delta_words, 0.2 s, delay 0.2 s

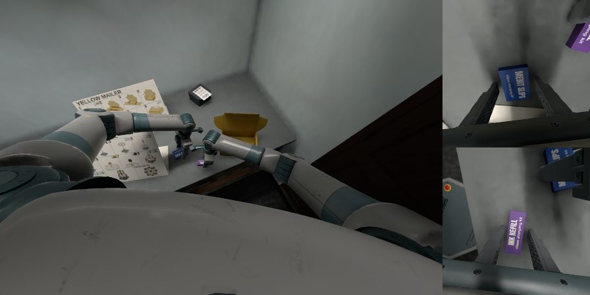R -96 855 334, -22 97 -2, -9 0 100, 47. L -244 856 397, -30 94 -16, 47 0 -88, 73. Base. Camera 874, 0 90 45, 100 0 0

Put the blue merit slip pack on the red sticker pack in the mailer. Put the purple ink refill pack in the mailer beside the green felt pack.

R right 0 close 2 L right 0 close 2 B500500500
